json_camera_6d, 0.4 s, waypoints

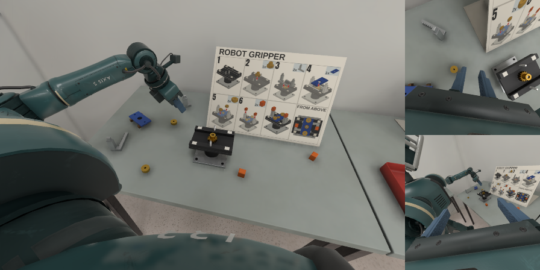R 390 110 62, -72 -33 60, 68 -48 55, 110. L -82 -100 619, 35 46 82, 61 55 -57, 29. Base. Head 33 45. Camera 485, 0 -71 -70
{"right": {"position": [0.390, 0.110, 0.062], "rotation": [-0.104, -0.812, -0.574, 0.683, -0.478, 0.553], "gripper": 0.110}, "left": {"position": [-0.082, -0.100, 0.619], "rotation": [0.713, -0.696, 0.086, 0.610, 0.554, -0.566], "gripper": 0.029}, "base": [0.000, 0.000, 0.000], "head": [0.571, 0.781]}

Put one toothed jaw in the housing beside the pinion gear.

{"right": {"position": [0.390, 0.110, 0.062], "rotation": [-0.104, -0.812, -0.574, 0.682, -0.478, 0.553], "gripper": 0.110}, "left": {"position": [-0.101, -0.168, 0.734], "rotation": [0.811, -0.584, -0.024, 0.438, 0.635, -0.636], "gripper": 0.031}, "base": [0.000, 0.000, 0.000], "head": [0.570, 0.781]}
